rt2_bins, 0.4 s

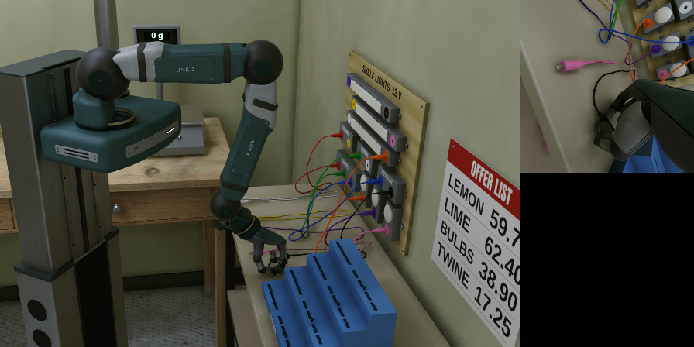R 398 191 1, 29 -20 -94, 57 82 0, 2, tips 18 34 107, 19 56 107, 6 45 63. Base. Camera 879 -1002 854, -37 83 -41, 91 41 2

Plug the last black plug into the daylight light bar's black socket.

0 131 129 129 92 75 188 255 128 131 126 128 125 126 128 128 127 128 128 128
